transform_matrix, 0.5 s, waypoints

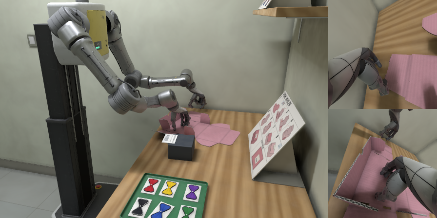R 507 107 818, 1 1 -100, 56 83 1, 59, tips 12 13 134, 25 88 136, 7 89 136, -11 89 131. L 590 384 832, -16 -7 -98, -90 -40 18, 27, tips 15 -21 122, 17 -81 123, 7 -47 80, -11 -44 72. Base. Camera 667 -1251 1430, -17 92 -35, 98 18 -1
right matrix: -0.827 0.563 0.008 0.507 0.563 0.827 0.010 0.107 -0.001 0.013 -1.000 0.818; gripper: 0.059; thumb: 0.012 0.013 0.134; index: 0.025 0.088 0.136; middle: 0.007 0.089 0.136; ring: -0.011 0.089 0.131
left matrix: 0.405 -0.900 -0.161 0.590 -0.914 -0.398 -0.073 0.384 0.001 0.177 -0.984 0.832; gripper: 0.027; thumb: 0.015 -0.021 0.122; index: 0.017 -0.081 0.123; middle: 0.007 -0.047 0.080; ring: -0.011 -0.044 0.072
base: 0.000 0.000 0.000

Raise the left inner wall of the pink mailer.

right matrix: -0.824 0.566 0.002 0.506 0.566 0.824 0.002 0.104 0.000 0.002 -1.000 0.799; gripper: 0.044; thumb: 0.014 0.027 0.133; index: 0.024 0.084 0.136; middle: 0.006 0.093 0.137
left matrix: 0.405 -0.900 -0.161 0.587 -0.914 -0.398 -0.073 0.375 0.002 0.177 -0.984 0.805; index: 0.016 -0.080 0.123
